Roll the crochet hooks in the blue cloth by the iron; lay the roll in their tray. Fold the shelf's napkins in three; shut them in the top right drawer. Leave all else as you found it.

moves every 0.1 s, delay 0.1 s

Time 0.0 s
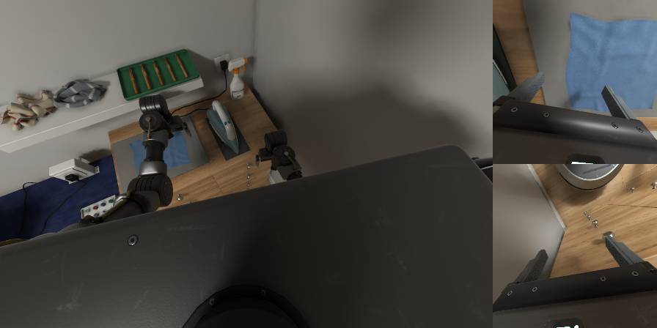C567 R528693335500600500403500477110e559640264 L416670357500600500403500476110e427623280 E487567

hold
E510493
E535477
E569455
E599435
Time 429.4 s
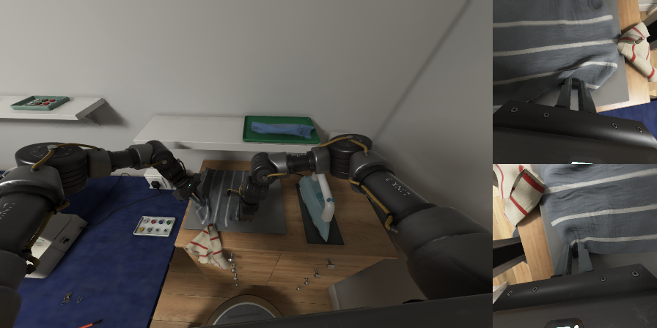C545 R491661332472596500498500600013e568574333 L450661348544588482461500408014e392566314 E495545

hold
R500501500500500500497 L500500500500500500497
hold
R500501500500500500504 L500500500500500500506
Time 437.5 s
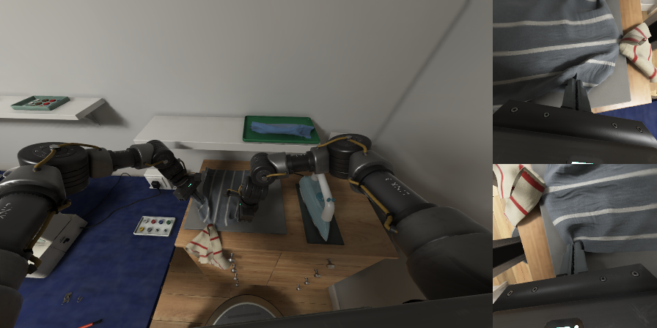C545 R491661332473596500498499600002e568574333 L450661349544588482462500408002e393567314 E495545

R500500499 L498498500499498499500
R500498499 L497493500499496498500
R500497498499501500500 L496486499499493496500
R501496497500502500500 L495481498499491495500
R501497496500502500500 L492481498498490493500
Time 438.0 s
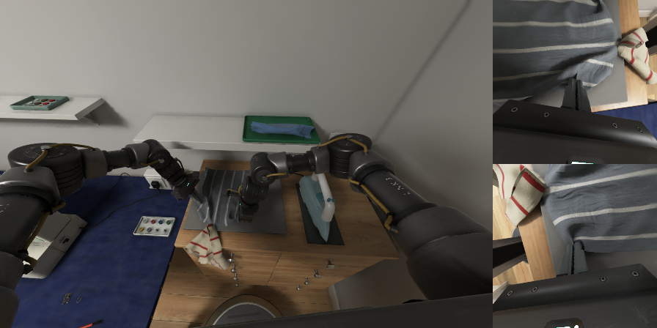C545 R491660331473596499498500600002e568574333 L449657349548586484469500405002e386565310 E495545

R501498496500502500500 L491481498498489491500
R501500497500502500500 L491484497498488490500
R501500497500502500500 L490485496499488490500
L490488496499490491500
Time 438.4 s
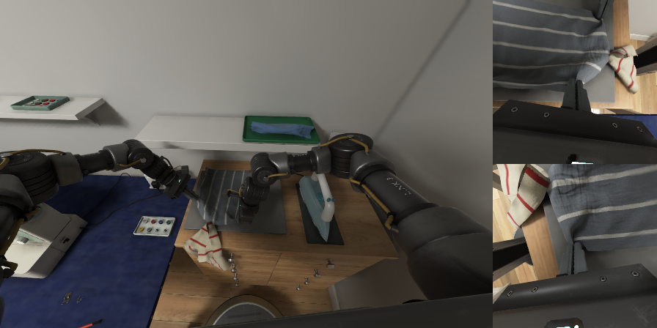C545 R492660329473596501501500600002e569574333 L445649348560579491484500401002e374567302 E495545

R500499498500501500500 L492491496499492493500
L497495498
hold
hold
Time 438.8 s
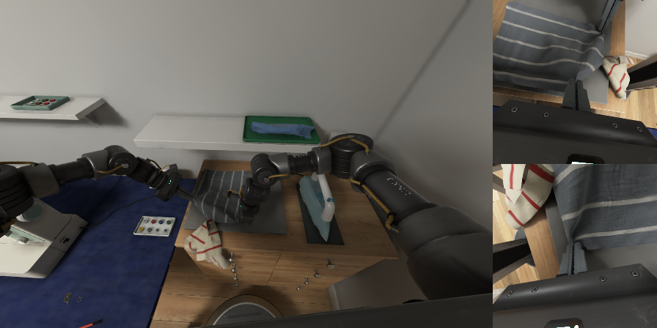C545 R492659329473596501503500600002e569574333 L443646347567574496494500400002e370568298 E495545

R501501500
hold
hold
hold
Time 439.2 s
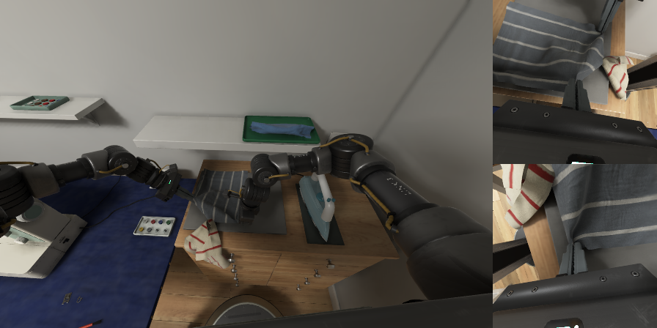C545 R492659329473596501503500600002e569574333 L443646347567574496493500400002e370568298 E495545

hold
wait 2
L503496498499501498500
L507493497499503496500
L510489496499504494500
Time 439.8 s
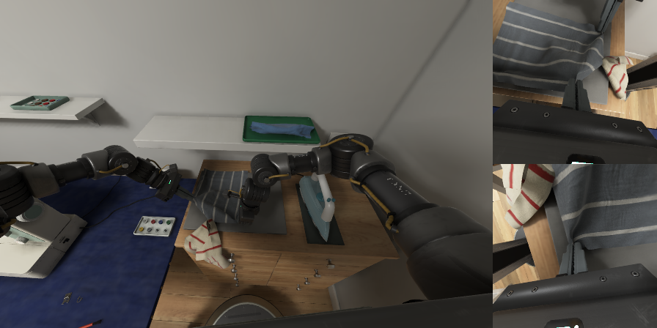C545 R492659329473596501503500600002e569574333 L444645346568573494492499400002e370568298 E495545

L512487495499505493500
L513486494499506492500
L513486494499506492500
L512488495499505494500
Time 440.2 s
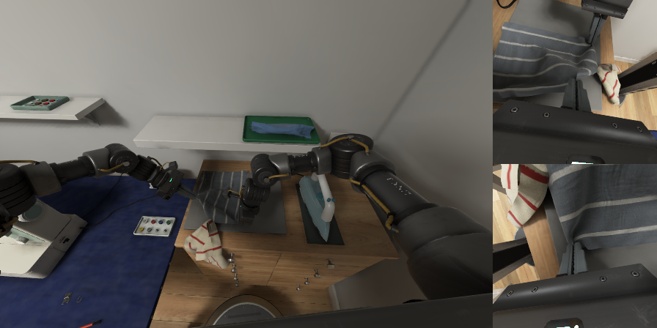C545 R492660329473596501503500600002e569574333 L448640344574566488485499401002e371568299 E495545

L509491496500504495500
L505494498
hold
hold
